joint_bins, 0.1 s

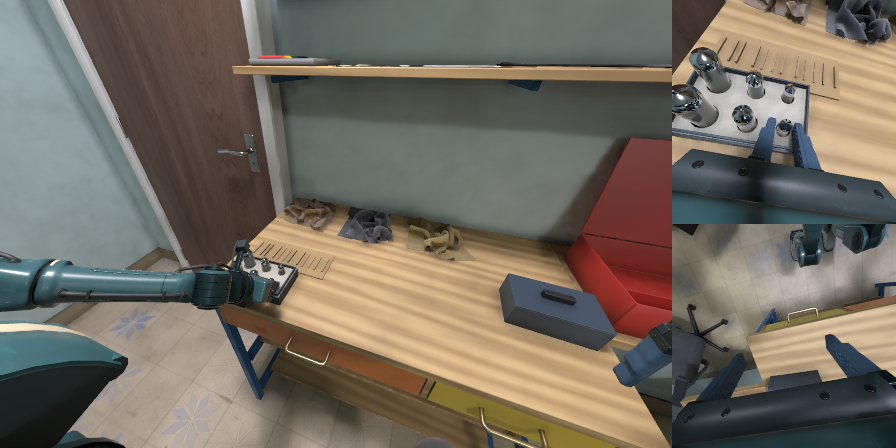R joints 98 75 -86 122 98 -99 48, 362 -316 997, 0 0 -100, 0 100 0, 110. L joints 67 80 -101 123 16 -44 -99, 454 341 826, 71 0 -70, 0 -100 0, 24. Torso joints 365. Base. Head 20 34. Camera 112 30 1311, 77 28 -56, 34 -94 0

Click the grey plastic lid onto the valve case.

128 128 128 127 128 128 125 255 128 129 128 129 128 127 128 54 128 128 128 128 128 128
